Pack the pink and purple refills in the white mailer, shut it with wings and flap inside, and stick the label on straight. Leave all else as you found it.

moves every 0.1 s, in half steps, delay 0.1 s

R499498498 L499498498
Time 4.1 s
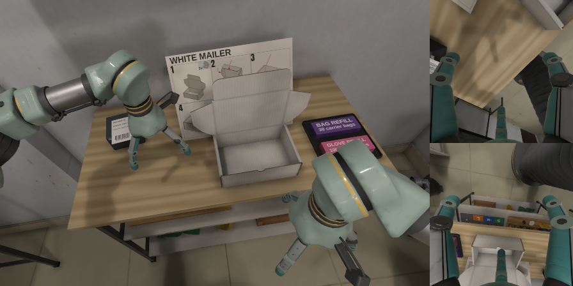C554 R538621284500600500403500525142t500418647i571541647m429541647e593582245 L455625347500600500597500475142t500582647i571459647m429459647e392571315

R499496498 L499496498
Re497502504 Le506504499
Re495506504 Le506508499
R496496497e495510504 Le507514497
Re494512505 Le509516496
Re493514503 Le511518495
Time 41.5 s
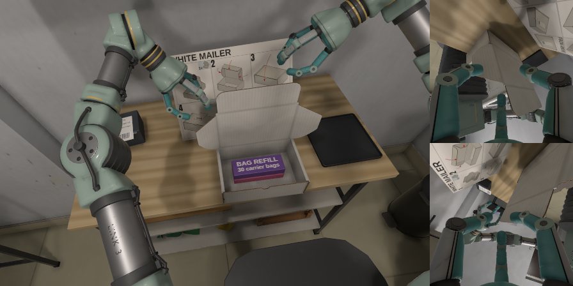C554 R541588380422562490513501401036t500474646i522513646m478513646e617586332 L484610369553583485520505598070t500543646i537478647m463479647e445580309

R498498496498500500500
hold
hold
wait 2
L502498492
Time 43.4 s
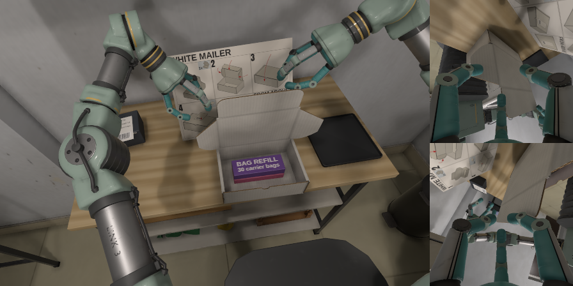C554 R538593367422562491511499401022t500483646i517509646m483510646e626596330 L484610368553583485520505598070t500543646i537478647m463479647e444581309

R463536482t500504500i496499500m503498500
R471524492t500505500i496499500m504498500
R484512495i496499500m504498500
Rt500505500i497498500m504498500
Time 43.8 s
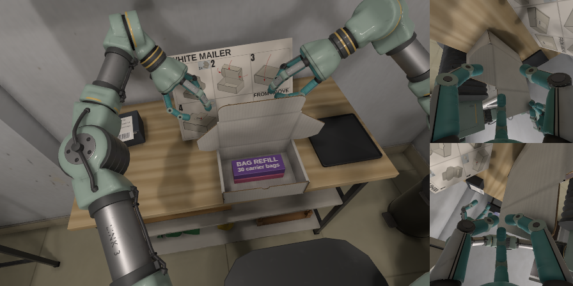C554 R533598365422561490511498401012t500488646i513507646m487508646e624599331 L484610368553583485520505598070t500543646i537478647m463479647e444581309

Rt500505500i497498500m504498500
Rt500505500i496498500m504498500
Rt500505500m504498500
Ri496498500m504497500
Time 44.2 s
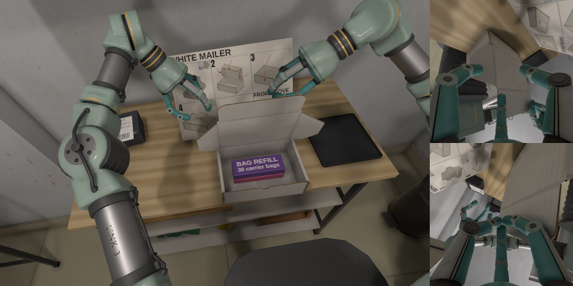C554 R533598365422561491511498401002t500494647i509505646m491506647e624600331 L484610368553583485520505598070t500543646i537478647m463479647e444581309

Ri496498500m504497500
Ri495497500m505497500
Rt500503499i498499499m502498499
Rt500506497i494497496m506496496
Rt500506497i494497496
hold
R502498494508502502500
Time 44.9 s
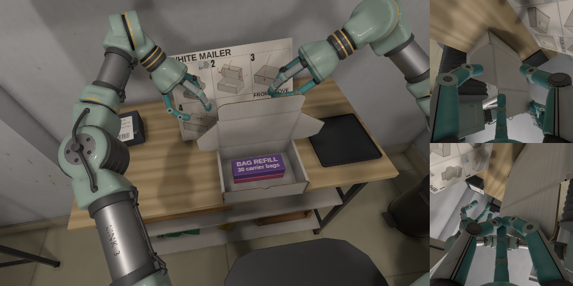C554 R533598365422561491511498401000t500494647i507504647m493505647e624600331 L484610368553583485520505598070t500543646i537478647m463479647e444581309

R501498490518502501500
R503498484530500502500
R503500480538500504500t500505497i495497497m505497497
R503500478542500506500t500504497
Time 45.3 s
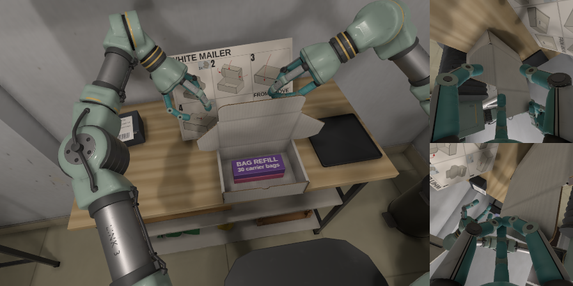C554 R533598363421561499510512401000t500495647i507504647m493505647e627601330 L484610368553583485520505598070t500543646i537478647m463479647e444581309

R503502478544500506500
R503502478546500505500
R503504476548500505500
R503508474548500505500i496498497
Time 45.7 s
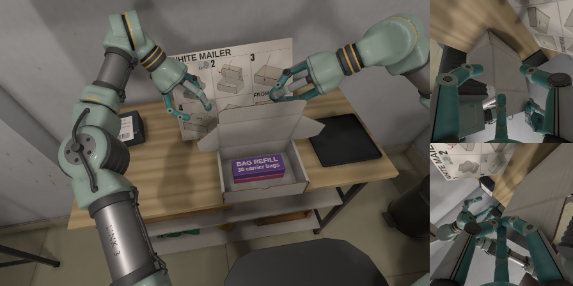C554 R534599361419557514510537408000t500494647i507504647m493505647e633605327 L484610368553583485520505598070t500543646i537478647m463479647e444581309

R503508474546500505500i496498498
R503510474546500505500
R502510472546500505500t500504498
R502514472546500505500
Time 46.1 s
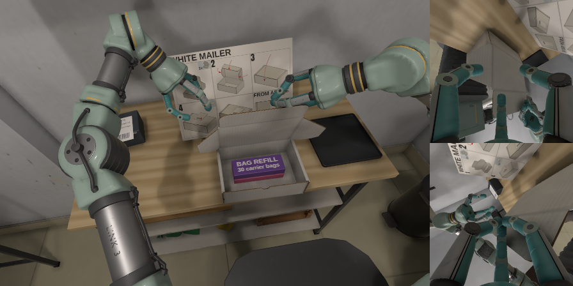C554 R534600357418549529508560420000t500494647i507504647m493504647e639609324 L484610368553583485520505598070t500543646i537478647m463479647e444581309

R502518470546500505500
R502524472546500505500m505498498
R501526474546500505500t500504498
R501528478548500505500m505499498
